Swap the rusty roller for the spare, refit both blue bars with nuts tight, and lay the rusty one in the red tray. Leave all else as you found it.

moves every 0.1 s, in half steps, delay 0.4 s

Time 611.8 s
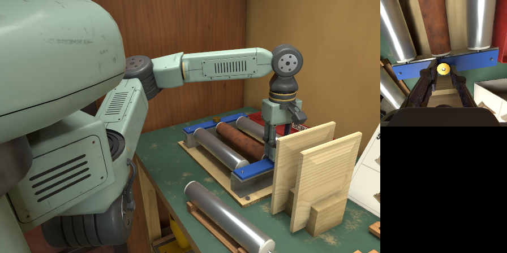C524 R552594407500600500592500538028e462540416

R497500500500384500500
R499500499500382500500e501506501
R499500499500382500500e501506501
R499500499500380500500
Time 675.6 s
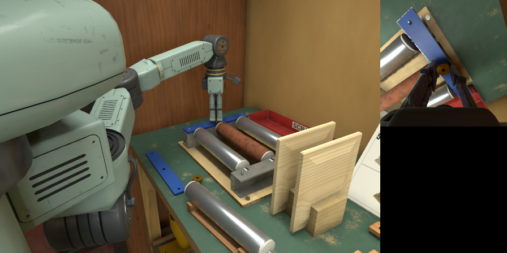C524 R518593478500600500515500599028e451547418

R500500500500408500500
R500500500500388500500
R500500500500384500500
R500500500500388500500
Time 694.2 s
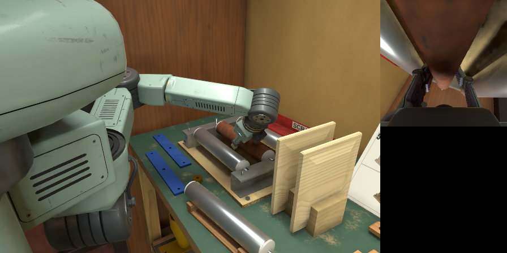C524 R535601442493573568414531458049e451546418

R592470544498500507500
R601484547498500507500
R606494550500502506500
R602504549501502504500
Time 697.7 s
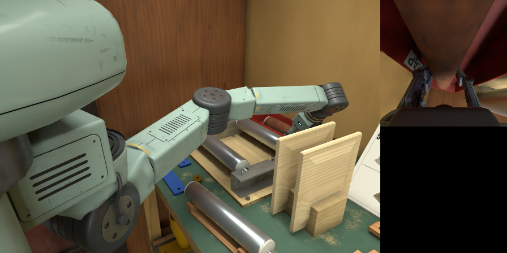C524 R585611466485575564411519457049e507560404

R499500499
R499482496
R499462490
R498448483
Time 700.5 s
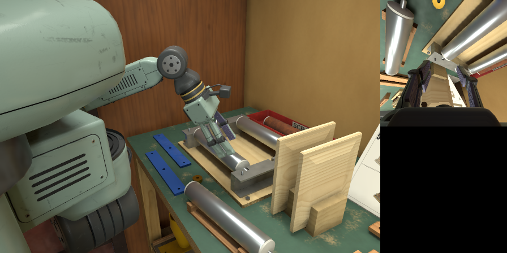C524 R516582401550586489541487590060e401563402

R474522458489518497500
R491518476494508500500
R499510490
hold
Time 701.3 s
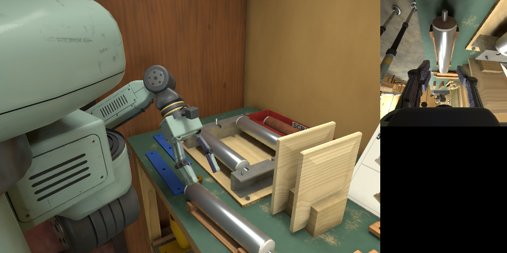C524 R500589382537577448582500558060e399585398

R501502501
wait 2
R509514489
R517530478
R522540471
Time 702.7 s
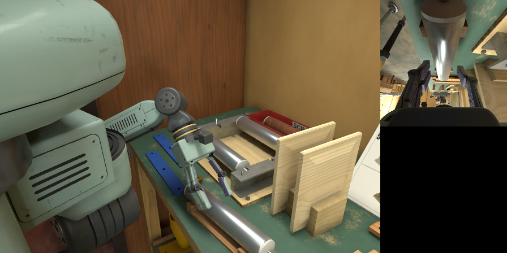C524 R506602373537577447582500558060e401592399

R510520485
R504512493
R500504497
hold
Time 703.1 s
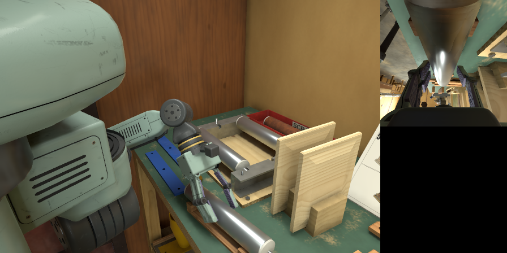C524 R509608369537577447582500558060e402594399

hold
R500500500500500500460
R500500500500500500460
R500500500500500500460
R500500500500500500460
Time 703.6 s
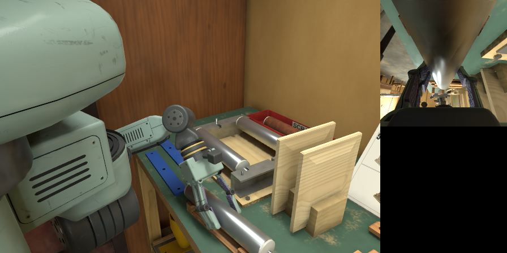C524 R510610367537577447582500558060e403595399

R500500500500500500460
R500500500500500500490
R500500500500500500490
R500500500500500500490
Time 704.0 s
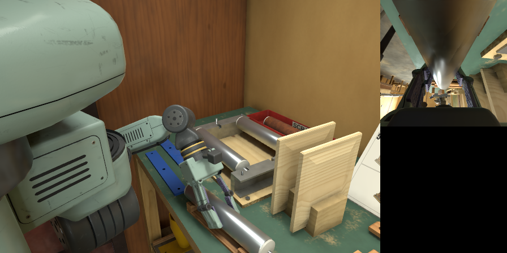C524 R510610367537577447582500558050e403595399

R500496500
R500480500
R500460503
R501450507
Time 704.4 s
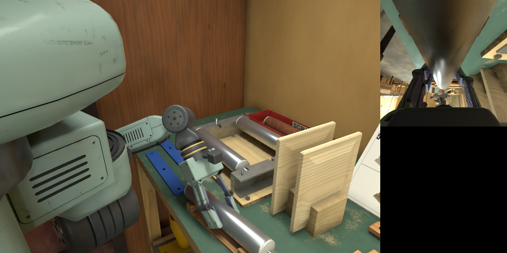C524 R510610367537577447582500558049e403595399

R502446520
R503450547499502499500
R504454574500504497500
R499460595502506496500
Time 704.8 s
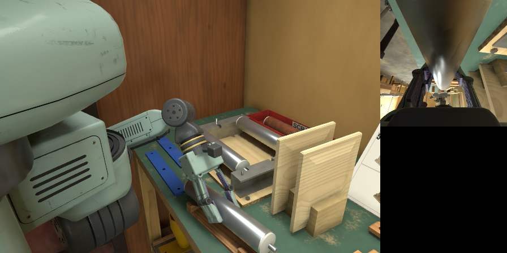C524 R510604368537577448582500558049e404593400

R495464607503506494500
R496470612504506493500
R503472616506506494500
R517478611504506496500
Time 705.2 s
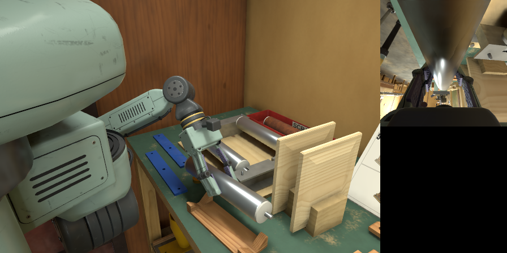C524 R511594380536576447583499556049e407587404

R534480611504506496500
R553484604504506493500
R566490598504506493500e573450533
R572498592506504494500e574442528
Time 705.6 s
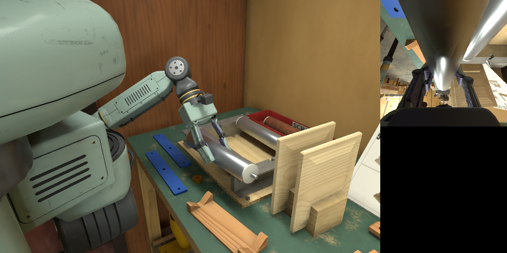C524 R510588402537576447586495551049e412583408

R569506589506504494500e580456523
R558522580504504496500e580482517
R541534563e562498510
R523538536
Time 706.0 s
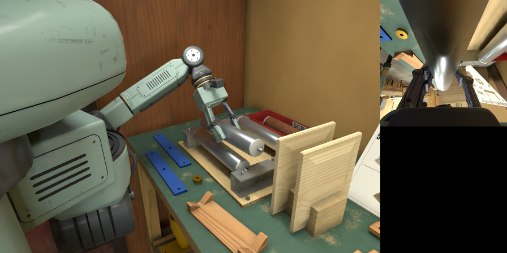C524 R523585427537575445588490546049e427575416

R508536514
R500520503
R497504500501500499500
hold
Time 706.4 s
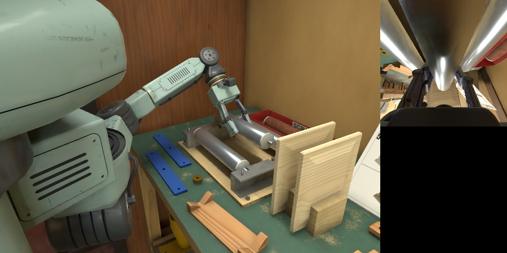C524 R534591443537576446589487543049e444570420

hold
hold
R499500501
R499504501
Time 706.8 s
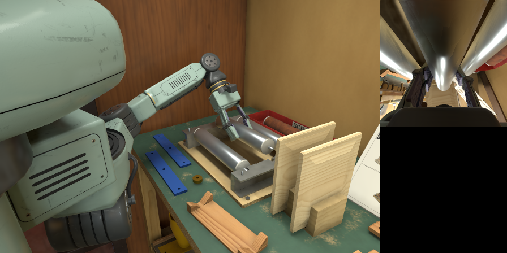C524 R534595443538576447589486543049e444572420

R500506500501498501500
R500508500
R500508500500500500500
R499508501
R499508501
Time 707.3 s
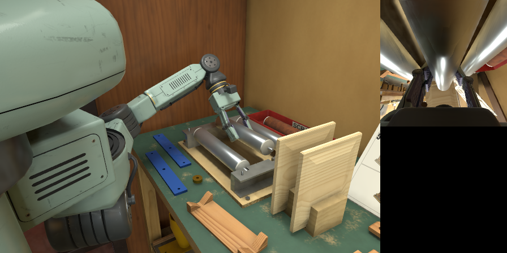C524 R534596444538576447589486543049e444573420

R497508503
R497508503
R497510503
R497510503
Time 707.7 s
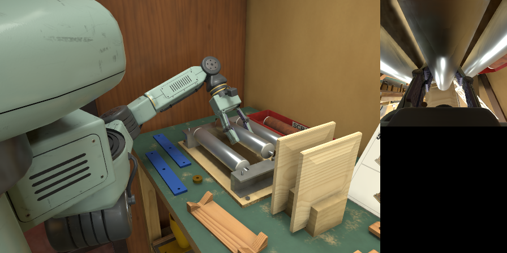C524 R534598443537577448589486543049e444574420

R497510506
R497508506
R497508506
R497506506
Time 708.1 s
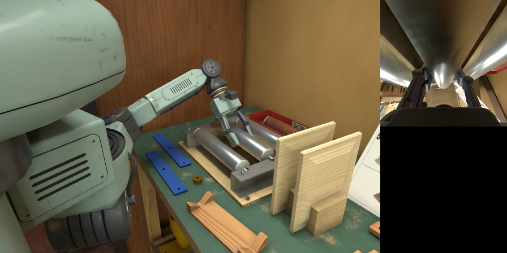C524 R534601443537577447589486543049e444575419

hold
hold
R499498501500500500500
hold
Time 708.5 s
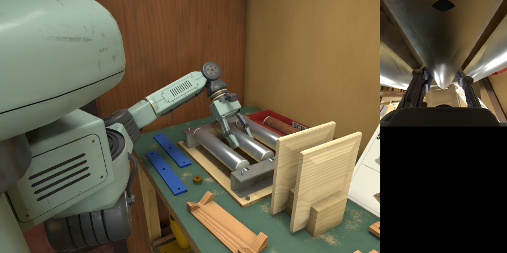C524 R534602443537576447589486543049e444576419

hold
hold
R500496500
hold
hold
hold
R500500500500500500511
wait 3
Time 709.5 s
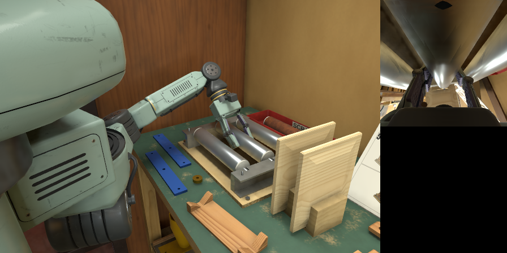C524 R534602443537576447589486543049e444576419

R497498503
R491486511500498500500
R485472520
R483460525
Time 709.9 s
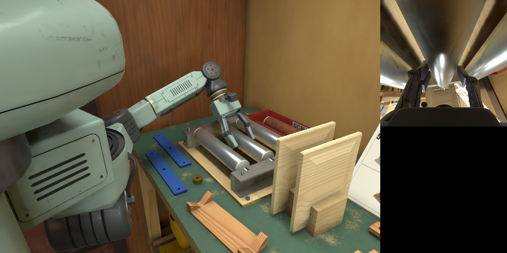C524 R535602443537576447589486543060e444576419

R480450528504500502500
R470446532511498503500
R460450536521496505500
R451464536537494509500
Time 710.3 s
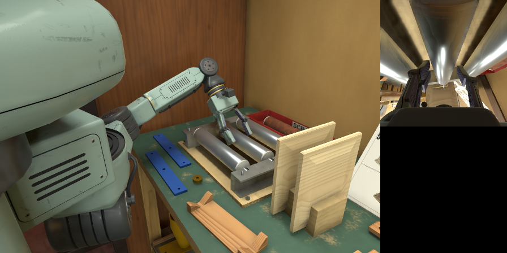C524 R532598446538576447589486544061e444574419

R443480533549492511500
R434492533552492511500
R423498535552490514500
R412506538549490517500
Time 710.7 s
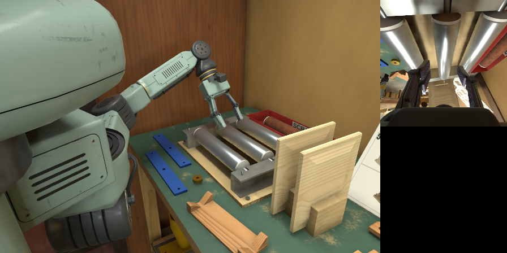C524 R525587453537583458588483544060e442566420

R402514539543492519500
R395524537531494520500
R392534535516494523500
R395544532500496523500
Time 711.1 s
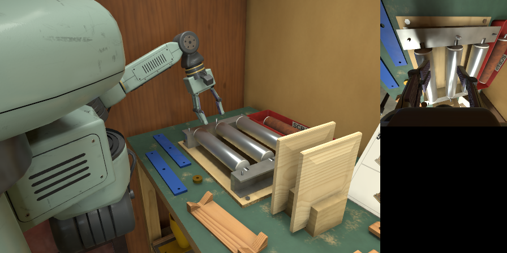C524 R512586460530595491588476542060e425559415

R403548526485498522500
R416554522477498519500
R437554516478498515500
R465544506487498510500
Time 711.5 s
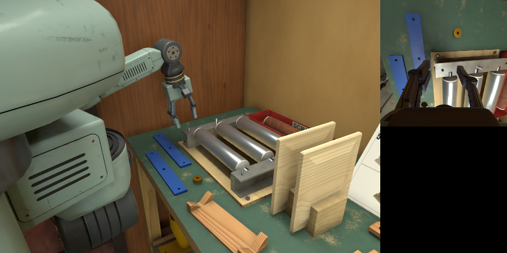C524 R486592468513598516589482541060e409557407

R483530502
R496514501
R500504500500500500500
hold
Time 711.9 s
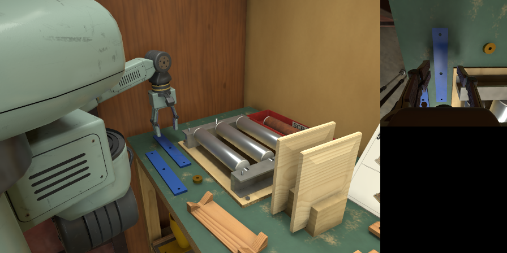C524 R470603472501600501590499544060e408558407

hold
R501512501500500500492
R501526501
R500532500
R500530500
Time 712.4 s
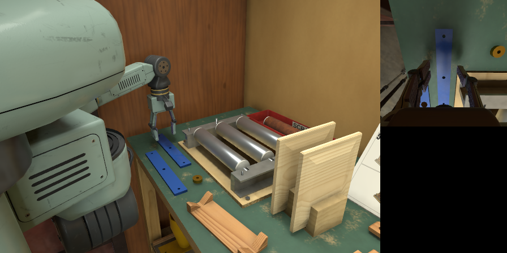C524 R469606473500600500590500544061e408560407

R500524500
R500520500
R500512500
hold
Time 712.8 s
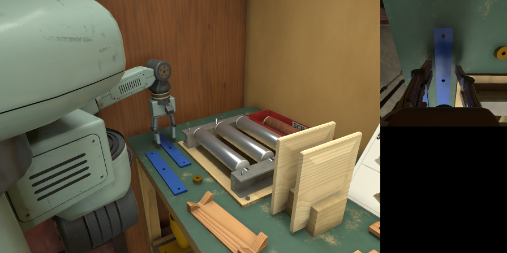C524 R469611473500600500590500544052e408562407

hold
R500500500500500500460
R500500500500500500460
R500500500500500500460
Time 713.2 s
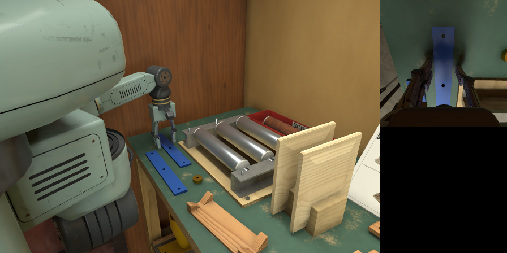C524 R469615473500600500590500544053e408564407

R500500500500500500460
R500500500500500500460
R500500500500500500490
R500500500500500500490
R500500500500500500490
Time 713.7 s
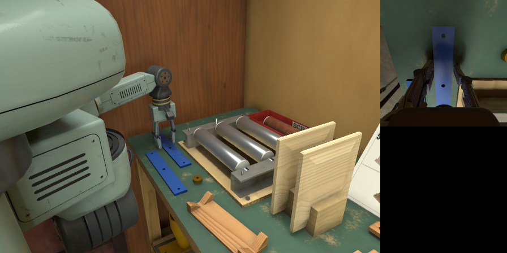C524 R469615473500600500590500544042e408564407

R500496500
R500478500
R503454500
R513428502
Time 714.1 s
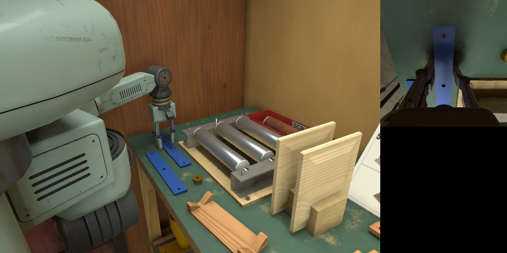C524 R469615473500600500590500544040e408564407

R527410505e528444509
R549408508499492499500e546430514
R563418508500480500500e562434518
R558442508500448500500
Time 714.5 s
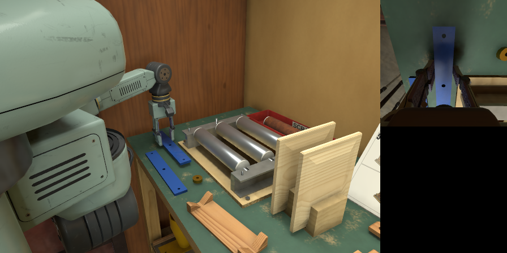C524 R469610473500600500590500544040e408562407

R547464508500416500500
R538476508500402500500
R535480505500398500500
R534484504501398499500
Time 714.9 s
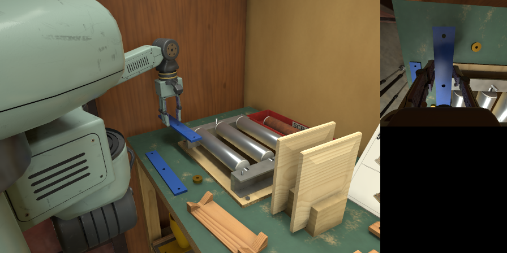C524 R479591474500600500586500551040e418548410

R532484505501400499500
R532486505500400500500
R535488505499400499500
R535490505501400499500
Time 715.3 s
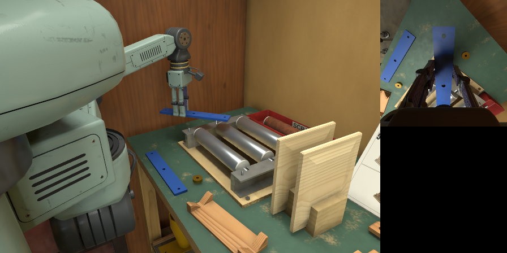C524 R488585476500600500533500594040e427543412

R535490505501398499500
R535490505500398500500
R537492506500400500500
R535494505501400499500e531504506
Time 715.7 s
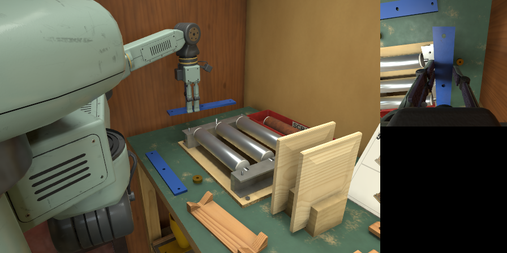C524 R495582477499600500458500591040e434539413

R535496505501398499500e530504505
R534498506501400499500
R537498506501402499500
R538498505501400499500
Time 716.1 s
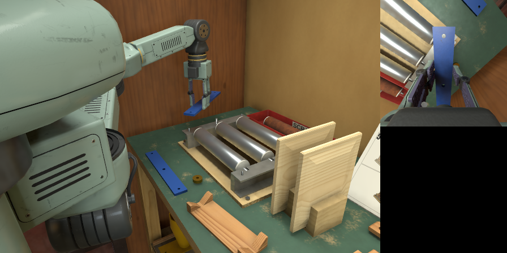C524 R502581478499600499410500545040e443537414

R535500505501400501500
R534504506501402501500
R537506506503400500500
R535508505501400499500
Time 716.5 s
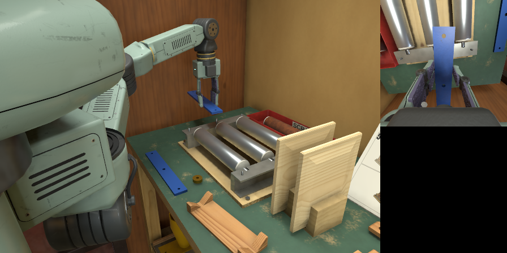C524 R511580480500600499408500460040e451537415

R534510504501400499500
R535522505500402500500
R534532506500412500500
R523536503501444501500
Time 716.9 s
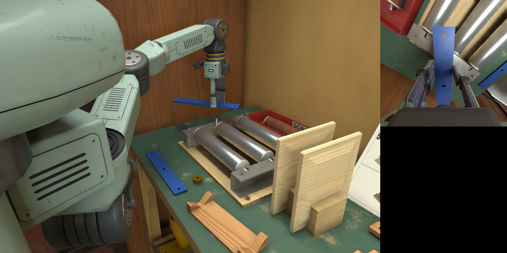C524 R519582481500600500462500407040e459537415

R508534500501478501500
R501520501500494500500
hold
hold
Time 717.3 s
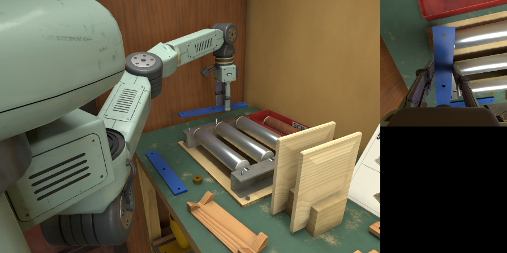C524 R527586482501600500534500406040e467539415

R500498497
hold
hold
hold
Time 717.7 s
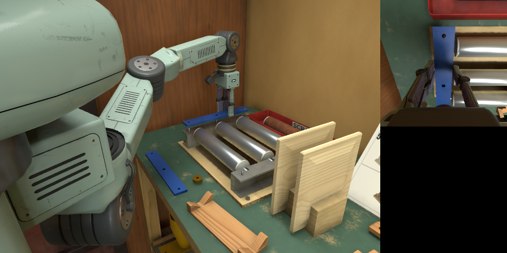C524 R528591483500600501543500410040e468541416

R500498500499498501500
hold
R499502499
R499506499
R499508499
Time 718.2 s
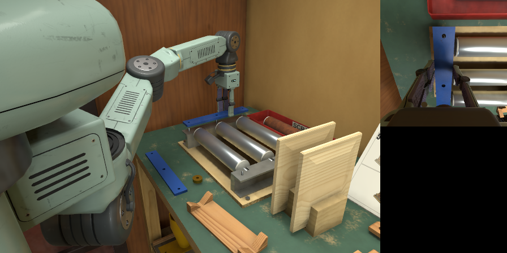C524 R528591482500600501543500410040e467541416

R500510500499498501500
R499510501
R500510500
R500510500
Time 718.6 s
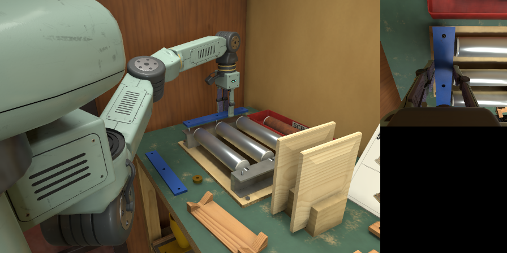C524 R528592482500600500544500410040e468541416

R500508500
R499508499
R499510499
R500510500
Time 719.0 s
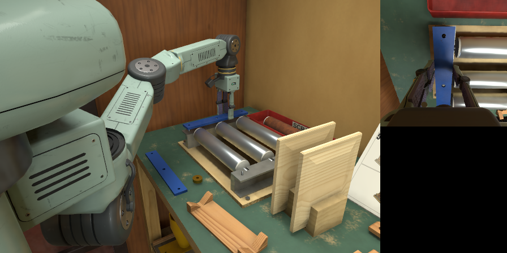C524 R528595482500600499545500411040e468542416

R501506499
R501502499
hold
hold
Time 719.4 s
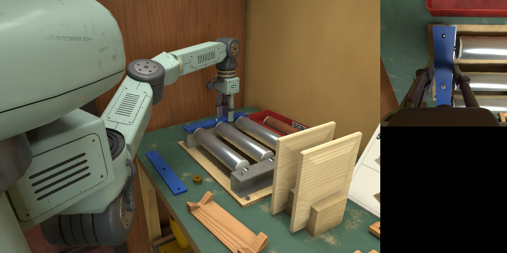C524 R528597482500600500545500411040e467543416

R500502500500500500512
hold
hold
hold
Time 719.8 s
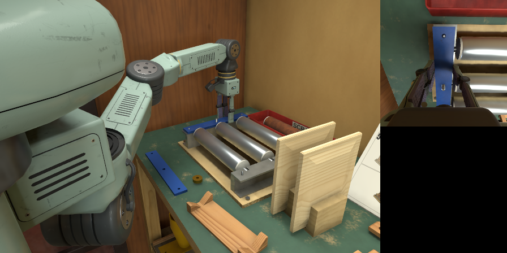C524 R528598482500600500545500410040e466543417

hold
hold
R500490500
R500474500
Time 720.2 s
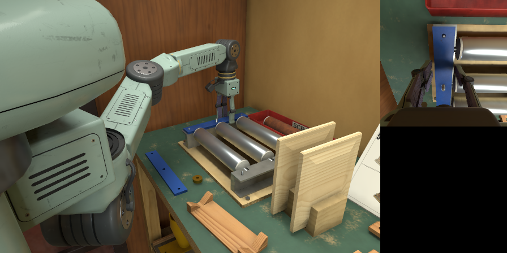C524 R528598482500600500545500410052e466544417

R497464500
R491466503
R478476515501498499500
R460486530506498497500
R440496547509496497500
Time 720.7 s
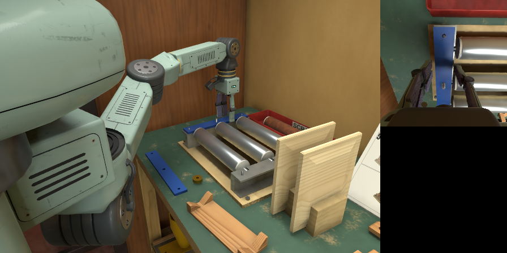C524 R528596483500600500545500411052e467543416

R430508554506494497500
R418520548503494500500
R410532528499494501500
R418540512496494501500
